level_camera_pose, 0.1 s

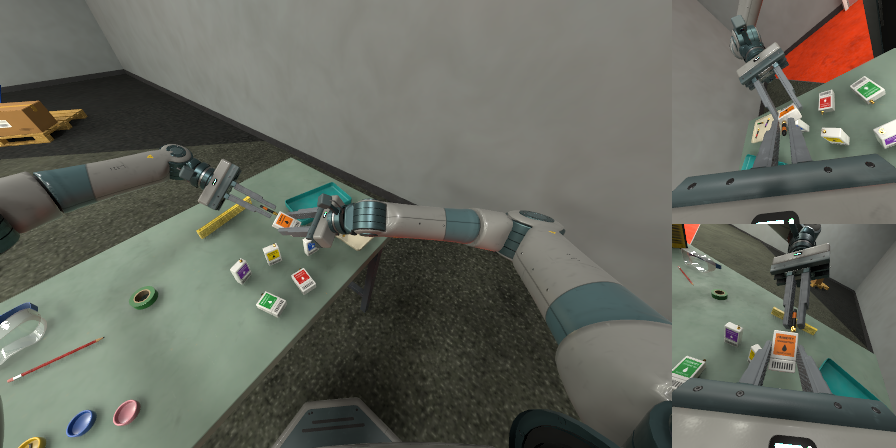R -137 454 449, -81 44 37, 30 -22 93, 44. L -188 426 473, 86 49 -16, -45 55 -70, 16. Camera 610, 0 71 70, 100 0 0
R466614362419544537530478593044 L453606368586549484455555430016

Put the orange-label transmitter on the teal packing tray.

R466613362419544537530478593034 L454607368585550483482497402016
